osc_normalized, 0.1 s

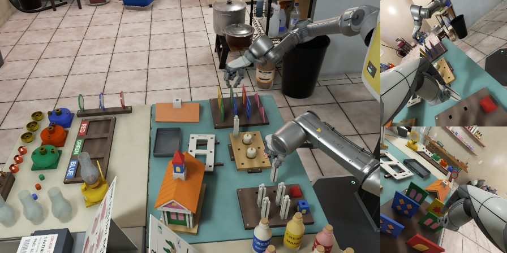R 602 -328 127, 12 -1 -99, 99 0 12, 3, tips 16 37 134, 17 65 136, 6 47 81, -11 44 72. L 532 195 139, 0 0 -100, 0 100 0, 5, tips 16 -34 134, 17 -63 135, 7 -49 68, -11 -47 60. Base. Camera 843 1015 1008, -2 -77 -64, -100 6 -5

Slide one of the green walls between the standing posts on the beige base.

[0.000, 0.000, 0.000, 0.000, 0.000, 0.000, 0.93, 0.000, 0.000, 0.000, 0.000, 0.000, 0.000, 0.000, 0.000, 0.000, 0.000, 0.000, 0.000, 0.003, -0.141, 0.011, 0.000, 0.000, 0.000, 1.00, 0.000, 0.000, 0.000, 0.000, 0.000, 0.000, 0.000, 0.000, 0.000, 0.000, 0.000, 0.000, 0.000, 0.000, 0.000]
